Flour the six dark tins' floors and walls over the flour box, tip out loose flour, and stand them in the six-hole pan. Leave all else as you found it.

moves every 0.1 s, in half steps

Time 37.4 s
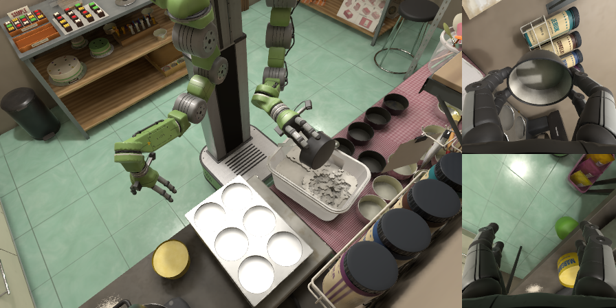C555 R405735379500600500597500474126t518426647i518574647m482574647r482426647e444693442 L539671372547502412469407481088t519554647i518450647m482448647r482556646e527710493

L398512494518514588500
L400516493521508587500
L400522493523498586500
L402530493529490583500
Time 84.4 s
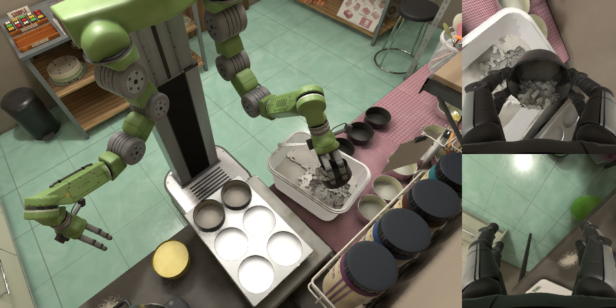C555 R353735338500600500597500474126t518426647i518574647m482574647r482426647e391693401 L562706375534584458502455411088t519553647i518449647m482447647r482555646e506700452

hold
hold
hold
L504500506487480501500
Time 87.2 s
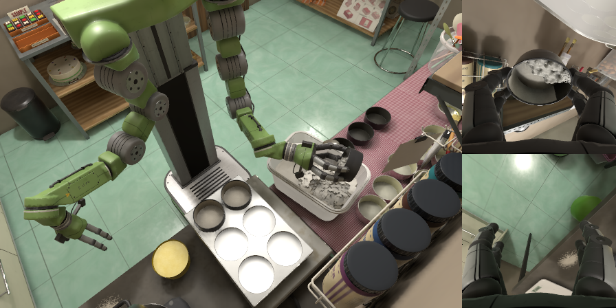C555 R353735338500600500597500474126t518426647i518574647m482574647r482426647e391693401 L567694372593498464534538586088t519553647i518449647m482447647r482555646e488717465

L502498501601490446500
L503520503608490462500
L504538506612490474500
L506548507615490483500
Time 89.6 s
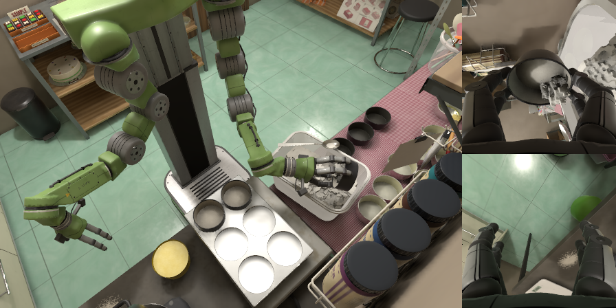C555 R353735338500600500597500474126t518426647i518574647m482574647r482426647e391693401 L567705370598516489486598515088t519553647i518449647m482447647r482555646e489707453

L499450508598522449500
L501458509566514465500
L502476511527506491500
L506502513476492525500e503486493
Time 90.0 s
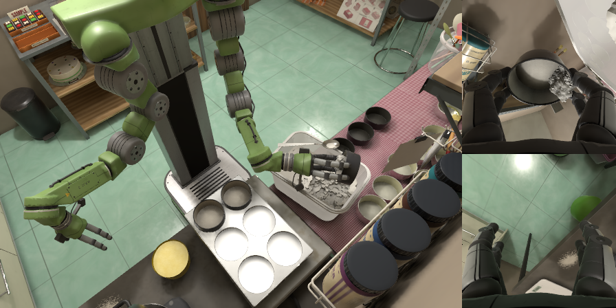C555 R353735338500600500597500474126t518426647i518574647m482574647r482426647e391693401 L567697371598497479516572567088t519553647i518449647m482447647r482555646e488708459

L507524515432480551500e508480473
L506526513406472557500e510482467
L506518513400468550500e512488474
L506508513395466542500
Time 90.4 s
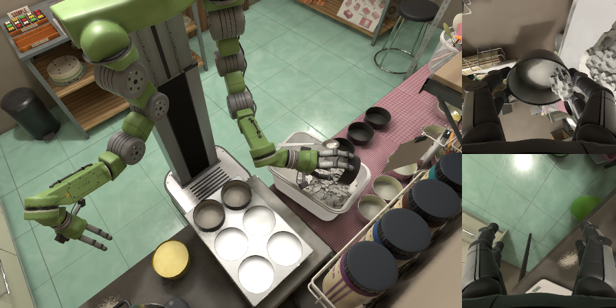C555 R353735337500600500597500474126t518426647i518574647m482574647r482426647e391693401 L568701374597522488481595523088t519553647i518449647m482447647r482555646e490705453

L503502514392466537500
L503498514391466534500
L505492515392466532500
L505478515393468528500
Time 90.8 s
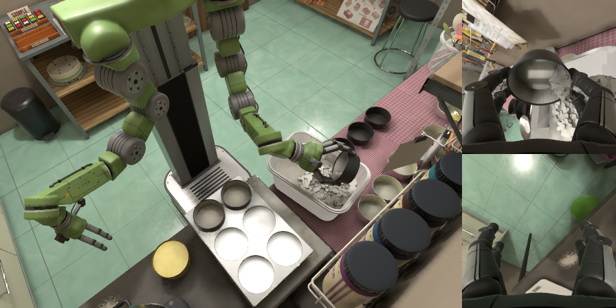C555 R353735338500600500597500474126t518426647i518574647m482574647r482426647e391693401 L569702376590541486460565436088t519553647i518449647m482447647r482555646e492705454

L503460514394472522500
L500446511398486494500
L497438507405496462500
L494440504417506448500
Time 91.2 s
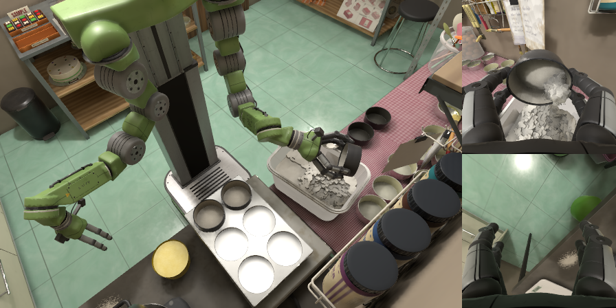C555 R353735338500600500597500474126t518426647i518574647m482574647r482426647e391693401 L569691378593522470468503405088t519553647i518449647m482447647r482555646e489711463

L493444502429514444500
L494450500437518446500
L496452499436524459500
L499450497436532472500
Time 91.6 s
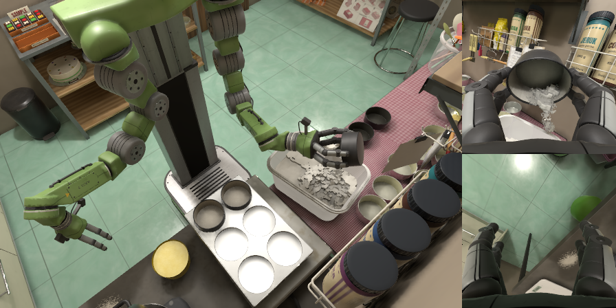C555 R353735338500600500597500474126t518426647i518574647m482574647r482426647e391693401 L568679377587472460453470417088t519553647i518449647m482447647r482555646e487717472

L500458500448530485500
L499472502464524493500
L499484502480514497500
hold
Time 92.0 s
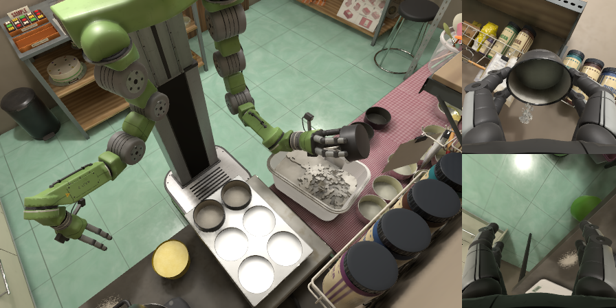C555 R353735338500600500597500474126t518426647i518574647m482574647r482426647e391693401 L568672377578454457437453438088t519553647i518449647m482447647r482555646e488718472

hold
hold
hold
hold
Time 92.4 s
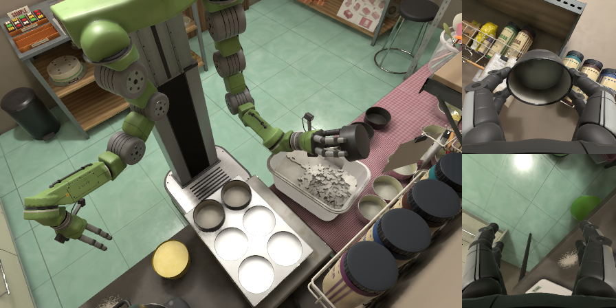C555 R353735338500600500597500474126t518426647i518574647m482574647r482426647e391693401 L568672377577454457437452439088t519553647i518449647m482447647r482555646e488718472

hold
L488496498496506509500
L474496490493512519500
L455496479489518534500
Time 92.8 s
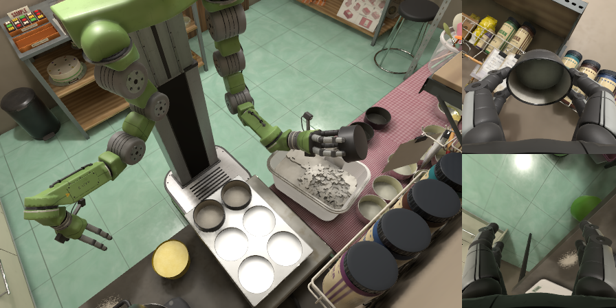C555 R353735338500600500597500474126t518426647i518574647m482574647r482426647e391693401 L565672375578458454438447442088t519553647i518449647m482447647r482555646e487717473

L437496468487524551500
L417496458484530566500
L407500452482532577500
L401504446482530581500e493482455
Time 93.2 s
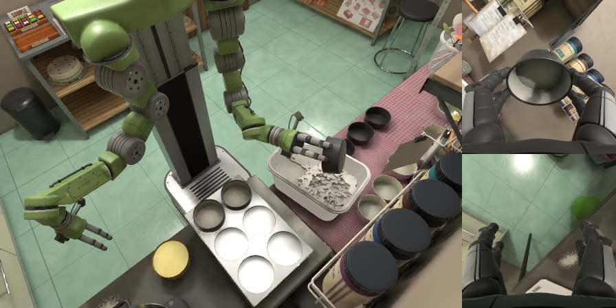C555 R352735338500600500597500474126t518426647i518574647m482574647r482426647e391693401 L549672366581489442460417461088t519553647i518449647m482447647r482555646e485715470

L398506442484526584500e493478440
L398508442485520586500e492472424
L398510442489514588500
L398518442495504588500
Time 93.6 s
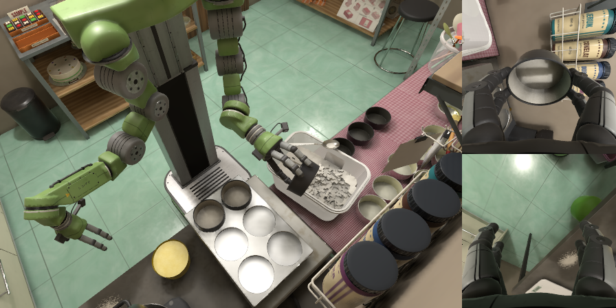C555 R353735337500600500597500474126t518426647i518574647m482574647r482426647e391693401 L526676353565529429513405473088t519553647i518449647m482447647r482555646e483709455

L398522442499496589500
L398530442506488588500
L400538443513484586500
L404548443520476582500
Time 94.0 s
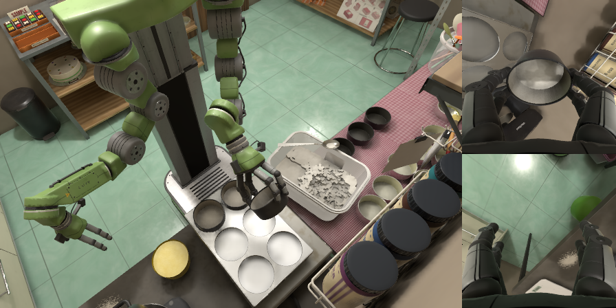C555 R352735338500600500597500474126t518426647i518574647m482574647r482426647e391693401 L503683340539565435569433474088t519553647i518449647m482447647r482555646e480696436

L408558444527470576500
L418572450534466568500
L433584458540466560500
L452584469538470546500
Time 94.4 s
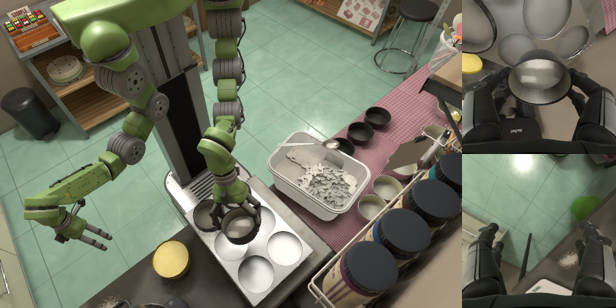C555 R352735337500600500597500474126t518426647i518574647m482574647r482426647e391693401 L483699330511591461597482485088t519553647i518449647m482447647r482555646e479682420

L469574480530474533500
L485554490520482520500
L496534499510490512500
L503518503
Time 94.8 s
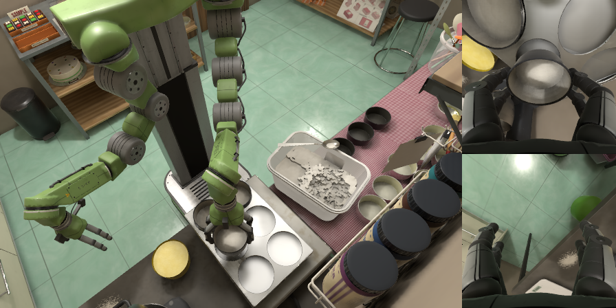C555 R353735337500600500597500474126t518426647i518574647m482574647r482426647e391693401 L478711327499598478600501497088t519553647i518449647m482447647r482555646e480676413

hold
L503500503500500500500
hold
L501498503
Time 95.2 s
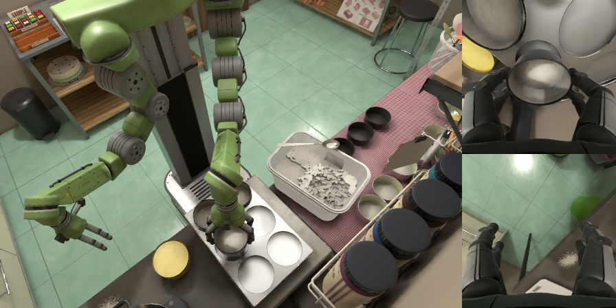C555 R353735338500600500597500474126t518426647i518574647m482574647r482426647e391693401 L478712327498598479600501497088t519553647i518449647m482447647r482555646e481676413

hold
L499504504
L497514503498502499500
L496524505
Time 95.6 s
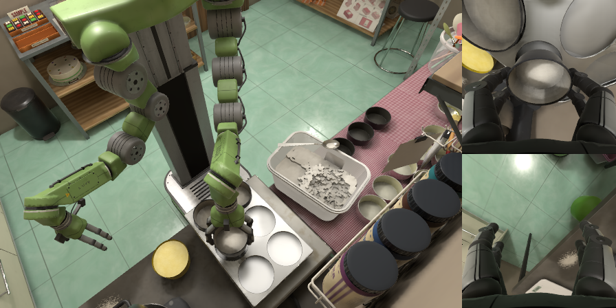C555 R353735338500600500597500474126t518426647i518574647m482574647r482426647e391693401 L478714327498598478600501496088t519553647i518449647m482447647r482555646e480677414

L496530505
L497532503
L499530504
L500526504
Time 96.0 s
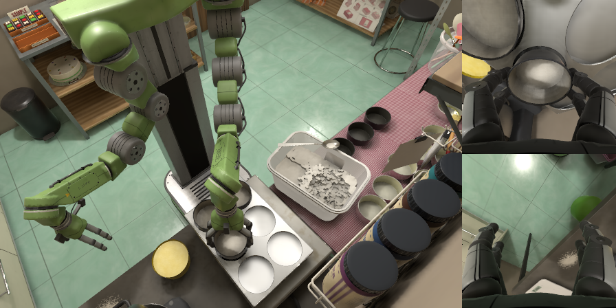C555 R353735337500600500597500474126t518426647i518574647m482574647r482426647e391693401 L477722327498598478600501496088t519553647i518449647m482447647r482555646e480680415

L501520503
L501512503
L499506502
L499502504
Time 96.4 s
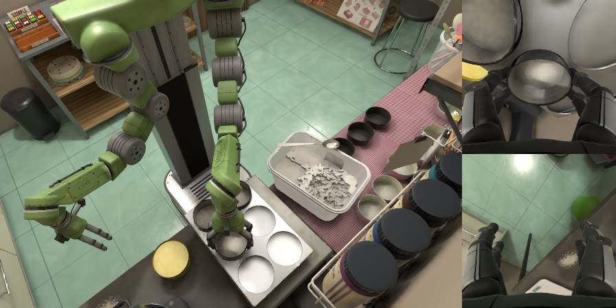C555 R353735338500600500597500474126t518426647i518574647m482574647r482426647e391693401 L477725327498598478600501496088t519553647i518449647m482447647r482555646e480682416

hold
L501498503
L501498503
L501498503501500498500t500487500i500522499m500522499r500474499
L500500504t500496500i500507500m500508500r500491500
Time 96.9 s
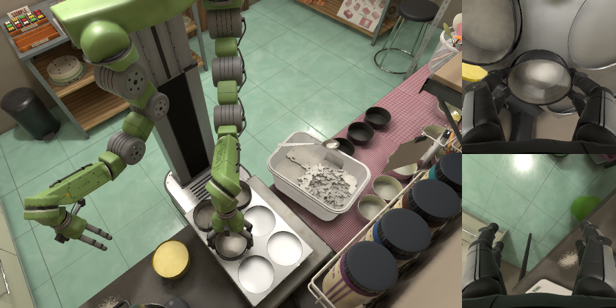C555 R353735338500600500597500474126t518426647i518574647m482574647r482426647e391693401 L477725327499598478600500496088t519553647i518449647m482447647r482555646e480682416

Lt500501500i500499500m500499500r500501500
Lt500501500i500499500m500499500r500501500
L499498502t500502500i500499500m500499500r500501500
L499496502t500502500i500498500m500498500r500501500
Lt500506500i500493500m500495500r500505500
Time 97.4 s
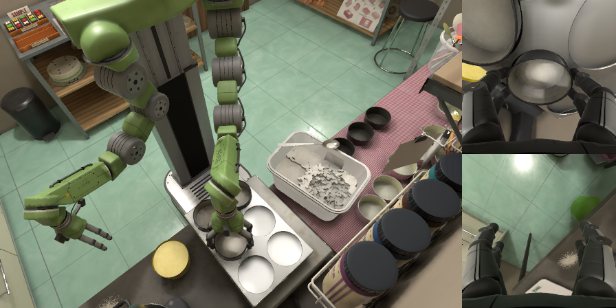C555 R353735338500600500597500474126t518426647i518574647m482574647r482426647e391693401 L477725327499598479600500496095t519556647i518446646m482443647r482558646e480681416

L501494503t500507500i500490500m500491500r500508501
L501492503t499505500i500492500m500494500r500505501
L501486503i500496500m500498500r500501501
L500478504r500498500
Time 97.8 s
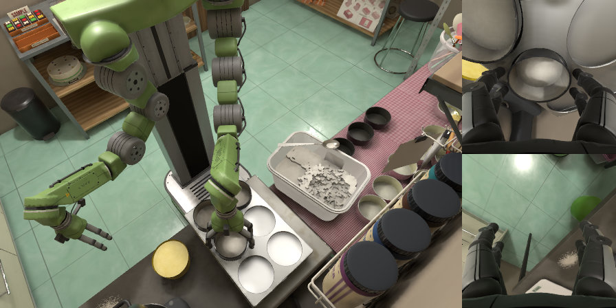C555 R353735338500600500597500474126t518426647i518574647m482574647r482426647e391693401 L477723327499598479600500496109t518562647i518437646m482437647r482564647e480681415

L500458504
L504440506
L517434517500504500500
L533438532500506500500t500503500i500497500m500497500r500503500
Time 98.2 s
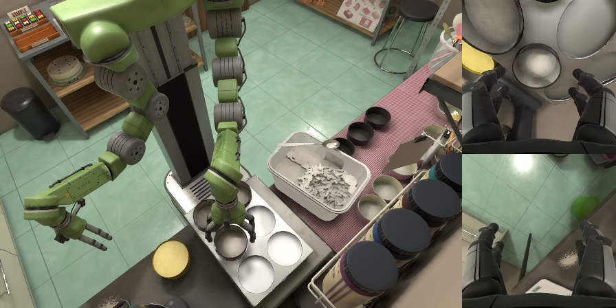C555 R352735337500600500597500474126t518426647i518574647m482574647r482426647e391693401 L479711329499598478600500494110t518563647i518437646m482437647r482563646e481678415

L555456553500508500500t500504500m500496500r500504500
L575472569497510501500i500497500
L589488582497512501500
L599496590500514500500
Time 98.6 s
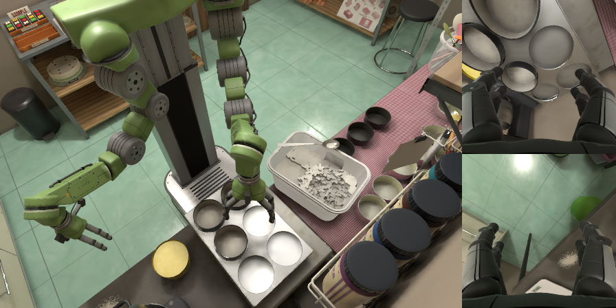C555 R353735338500600500597500474126t518426647i518574647m482574647r482426647e391693401 L493705341497597476599500488117t518567647i518434646m482433647r482567646e488683423

L602502594500516500500
L602502594500516500500
L602502594500514500500
L604502594501514498500
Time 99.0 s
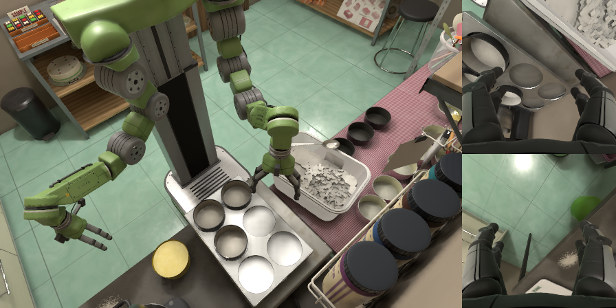C555 R353735338500600500597500474126t518426647i518574647m482574647r482426647e391693401 L517706362494597475597500476117t518567647i518433646m482433647r482567646e498687437

L602502594501514498500
L602500594500516500500
L602502594500516500500
L603502596500514500500
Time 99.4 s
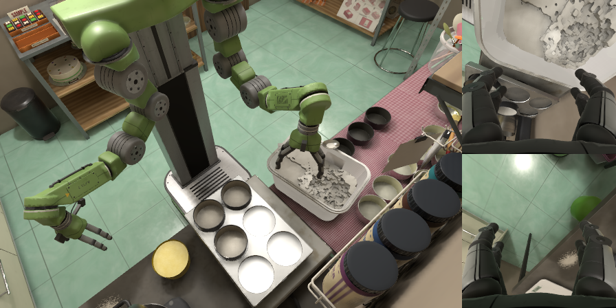C555 R353735338500600500597500474126t518426647i518574647m482574647r482426647e391693401 L539706382491596475594500465117t518567647i518433646m482433647r482567646e505686450

L601502595500514500500
L600502593500514500500
L600504591500514500500
L600510591498514499500
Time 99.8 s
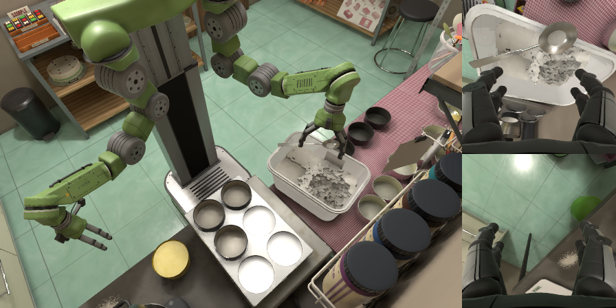C555 R353735338500600500597500474126t518426647i518574647m482574647r482426647e391693401 L560706401487596475589500455117t518567647i518433646m482433647r482567646e513680459

L597520590498514499500
L594532586498514499500
L588550580498514499500
L576564571498514499500
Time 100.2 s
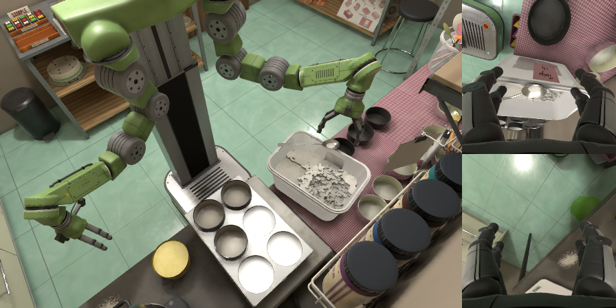C555 R353735338500600500597500474126t518426647i518574647m482574647r482426647e391693401 L580715418484595474584500446117t518567647i518433646m482433647r482567646e523679465

L560572557500514500500
L544572542500510500500
L527558525499506497500
L512540513499504497500
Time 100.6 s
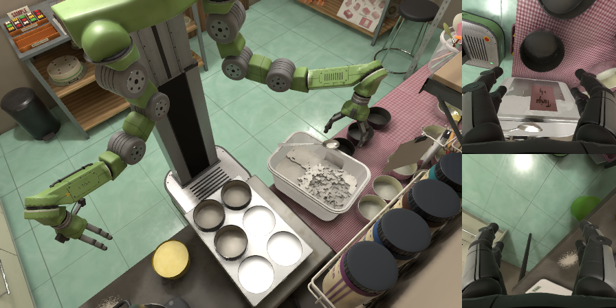C555 R353735338500600500597500474126t518426647i518574647m482574647r482426647e391693401 L588728426481595475580500440117t518567647i518433646m482433647r482567646e529684468

L504518506
L499506502
hold
hold
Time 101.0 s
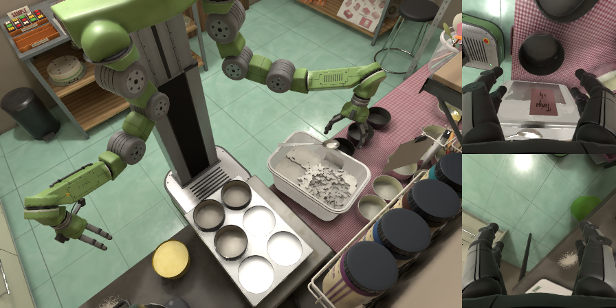C555 R353735338500600500597500474126t518426647i518574647m482574647r482426647e391693401 L589730426482595475580499440117t518567647i518433646m482433647r482567646e529685468

hold
hold
hold
L498498499
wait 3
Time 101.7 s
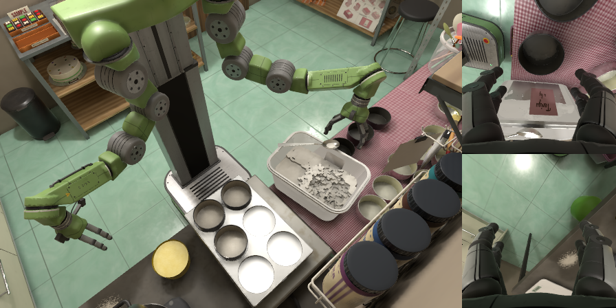C555 R353735338500600500597500474126t518426647i518574647m482574647r482426647e391693401 L589730426482595475580499440117t518567647i518433646m482433647r482567646e529685468

L501508503
L503518503
L506534507
L508546507502500501500
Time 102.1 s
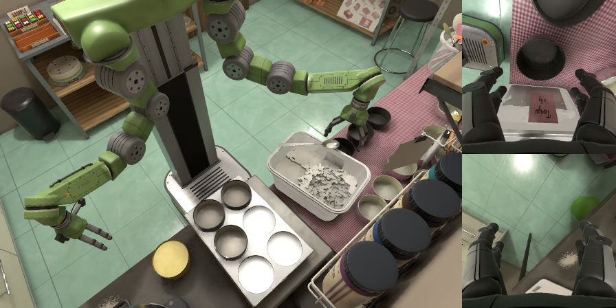C555 R353735338500600500597500474126t518426647i518574647m482574647r482426647e391693401 L590736427481595475580500439117t518567647i518433646m482433647r482567646e529687468

L507552505
L503552503
L501546503
L499536504t500496500i500503500m500503500r500497500
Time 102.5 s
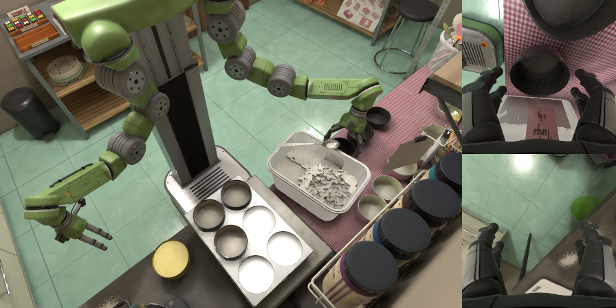C555 R353735338500600500597500474126t518426647i518574647m482574647r482426647e391693401 L591747427481595476579501439117t518567647i518433646m482433647r482567646e530691468

L499524504t500491500i500509500m500508500r500491500
L499514502t500488500i500512500m500512500r500488500
Lt500491500i500512500m500512500r500488500
Lt500494500i500511500m500511500r500489500
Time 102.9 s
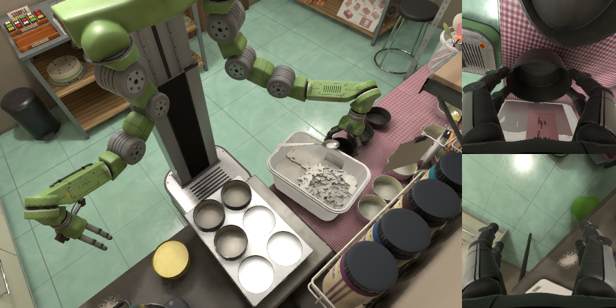C555 R353735338500600500597500474126t518426647i518574647m482574647r482426647e391693401 L591749427481595476580500439093t518555647i518446646m482443646r482557646e530692468

Lt500496500i500505500m500499500r500500501
Lt500505501i500505501m500505501r500494501
Lt500498501i500514500m500516501r500483501
Lt500490501i500524499m500526500r500473500
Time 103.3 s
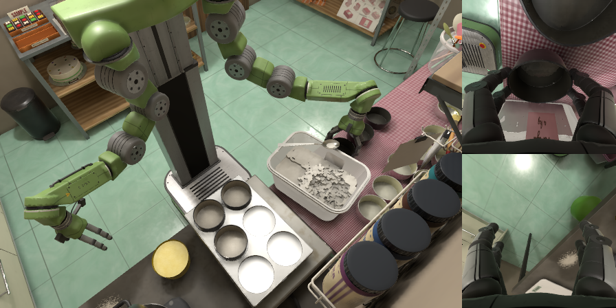C555 R353735338500600500597500474126t518426647i518574647m482574647r482426647e391693401 L591749427481595476580500439090t518556648i518449647m482446647r482558646e530692468

Lt500486500i500526498m500528499r500470499
Lm500526499r500470499
L499490502m500525499
L497478501498502499500
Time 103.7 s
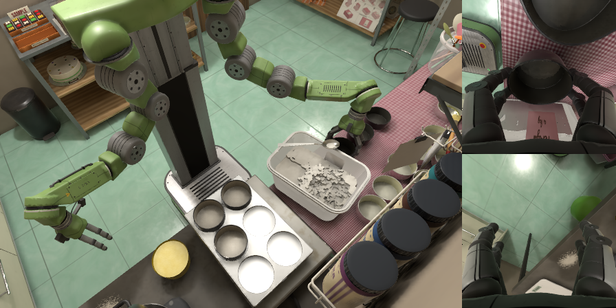C555 R353735338500600500597500474126t518426647i518574647m482574647r482426647e391693401 L591748427481595476580500439088t518554647i518450646m482447647r482557646e530692468

L497456501498508495500
L497432501495516490500t500488501
L497404497491528484500
L494386493489540477500
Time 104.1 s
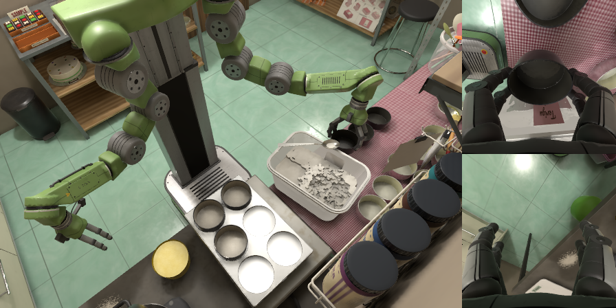C555 R353735338500600500597500474126t518426647i518574647m482574647r482426647e391693401 L590732427487596474569490428088t518554648i518450646m482447647r482556646e528689469

L491374490488550470500
L487370484490554464500
L482372474493556461500
L475378463496556460500
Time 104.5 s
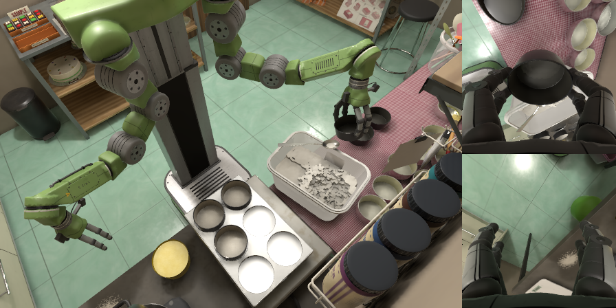C555 R353735338500600500597500474126t518426647i518574647m482574647r482426647e391693401 L588705422502595470530470409088t519554648i518450646m482447647r482556646e523680469

L467402445499554457500
L457430426500552455500
L448466410504548455500
L442496399507546452500
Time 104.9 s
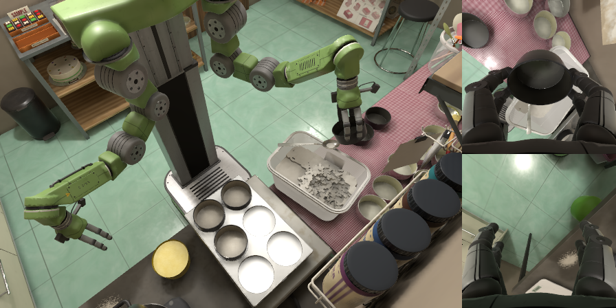C555 R353735338500600500597500474126t518426647i518574647m482574647r482426647e391693401 L580693408519593467489469406088t519554648i518450646m482447647r482556646e515678464

L437524393509544448500
L437542395509540448500
L445546407509534452500
L454542423509528459500
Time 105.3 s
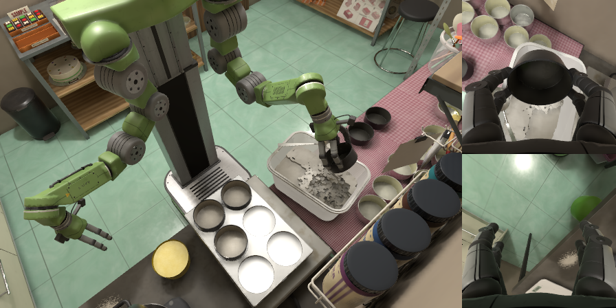C555 R353735338500600500597500474126t518426647i518574647m482574647r482426647e391693401 L567701383545582465451490414088t519554648i518450646m482447647r482556646e502689459

L467534445507520469500
L480522467503512480500
L490512486501506492500
hold
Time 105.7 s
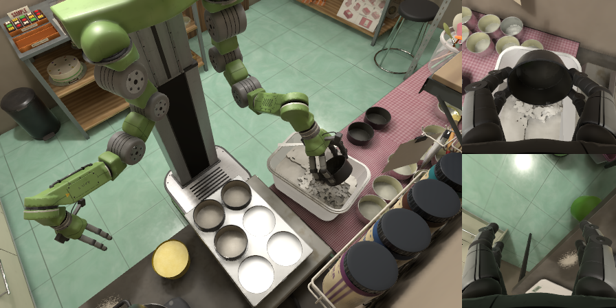C555 R353735338500600500597500474126t518426647i518574647m482574647r482426647e391693401 L563705376552577464443500418088t519554648i518450646m482447647r482556646e497693459

hold
L500498504498500499500
L501498503
hold
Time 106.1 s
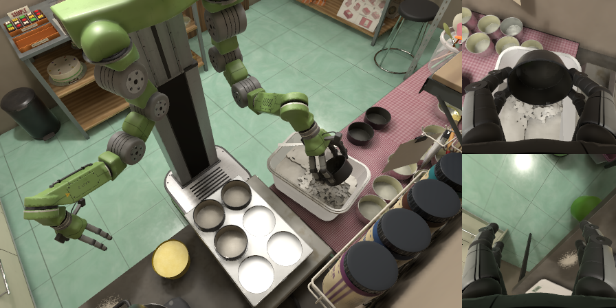C555 R353735338500600500597500474126t518426647i518574647m482574647r482426647e391693401 L563705376553577463443500418088t519554648i518450646m482447647r482556646e497694459

L502502501
L506520496496500494500
L512540490490500486500
L520566480486500475500
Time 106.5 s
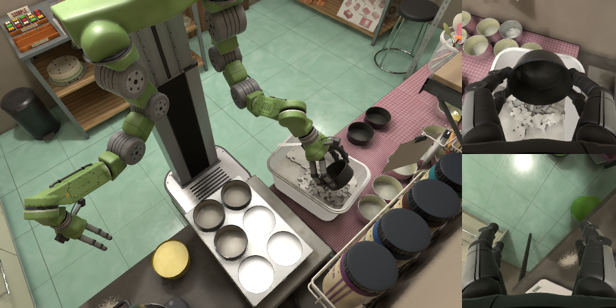C555 R353735338500600500597500474126t518426647i518574647m482574647r482426647e391693401 L565711374558571460443500418088t519554648i518450646m482447647r482556646e496697460

L523584472481500471500
L518588475480500473500
L513580481484500479500
L507568492492502488500
